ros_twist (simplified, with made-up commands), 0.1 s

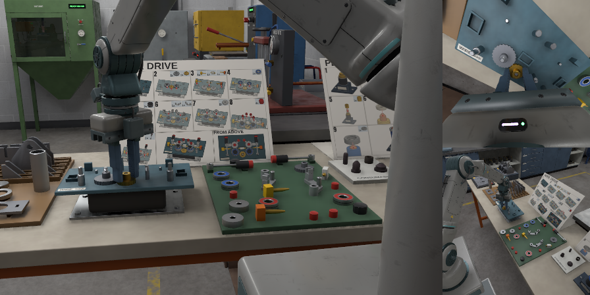R 535 363 82, 0 0 -100, 61 -79 0, 27. Base. Camera -304 320 358, 95 -17 -27, -17 -98 -1

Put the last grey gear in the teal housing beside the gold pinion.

twist: {linear: {x: 0.000, y: 0.000, z: 0.000}, angular: {x: 0.00, y: 0.00, z: 0.00}}
gripper: {position: 0.024}
cmd_vel: {linear: {x: 0.000, y: 0.000}, angular: {z: 0.00}}
